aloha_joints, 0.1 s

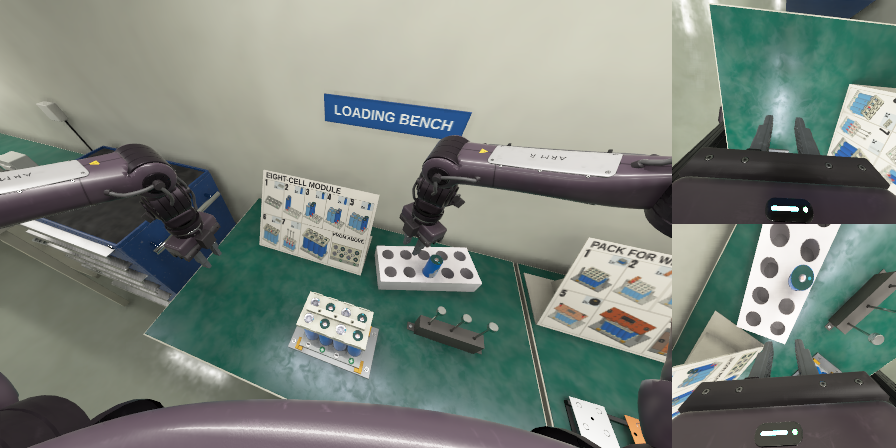R joints 106 36 -118 93 -71 12 27, 518 -190 221, 0 0 -100, -88 -48 0, 31. L joints 120 65 -132 106 -73 8 22, 447 357 226, 0 0 -100, 96 -27 0, 31. Torso joints 880. Base. Camera 135 5 738, 66 3 -75, 5 -100 0
[2.101, 1.129, -2.304, 1.845, -1.272, 0.144, 0.381, 0.28, 1.852, 0.621, -2.059, 1.622, -1.232, 0.208, 0.476, 0.28, 0.880, 0.000, 0.000, 0.000]

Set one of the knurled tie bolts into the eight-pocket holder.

[2.106, 1.137, -2.305, 1.852, -1.274, 0.140, 0.379, 0.28, 1.855, 0.625, -2.057, 1.632, -1.234, 0.205, 0.482, 0.28, 0.880, -0.006, 0.007, -0.027]
